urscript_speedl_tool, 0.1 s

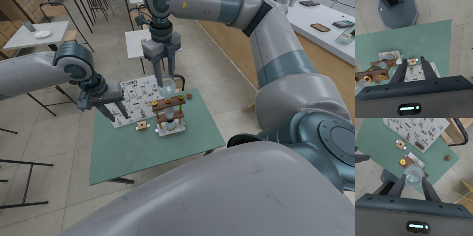R -49 352 405, 0 100 0, 70 0 72, 55. L -251 439 270, 0 100 0, -96 0 -27, 46. Base. Camera 802, 0 86 52, 100 0 0

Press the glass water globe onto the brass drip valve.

speedl(in_tool([0.001, 0.000, 0.047, 0.00, 0.00, 0.00]), a=5) # right
rq_move(175) # right
speedl(in_tool([0.000, 0.000, 0.000, 0.00, 0.00, 0.00]), a=5) # left
rq_move(164) # left
set_base([0.000, 0.000, 0.00])
